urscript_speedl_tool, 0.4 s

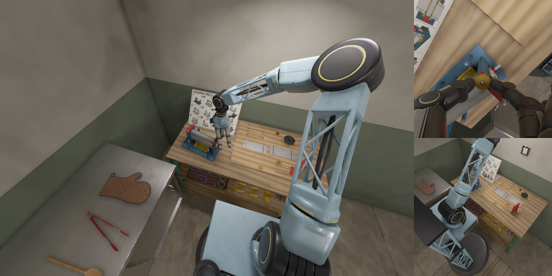R 88 719 603, 0 100 0, 28 0 -96, 24, tips 0 -26 176, 30 118 162, 0 22 178, -30 118 162. Base. Head 17 52. Camera 1774, 1 79 62, 100 -1 0

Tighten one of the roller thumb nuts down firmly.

speedl(in_tool([-0.002, -0.003, 0.000, -0.02, 0.00, 1.79]), a=5)
rq_move(239)
set_thumb([0.000, 0.000, 0.000])
set_index([0.000, -0.027, 0.017])
set_middle([0.000, 0.000, 0.000])
set_ring([0.000, -0.027, 0.017])
set_base([0.000, 0.000, 0.000])
set_head([0.00, 0.00])
